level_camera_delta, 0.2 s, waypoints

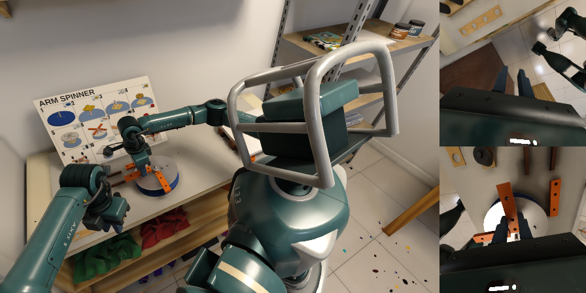R -254 681 534, 0 100 0, -56 0 83, 21. L -249 583 267, 0 100 0, 99 0 -12, 22. Base. Camera 771, 4 71 70, 100 -5 0

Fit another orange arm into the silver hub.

R501503499499500501492 L500500500
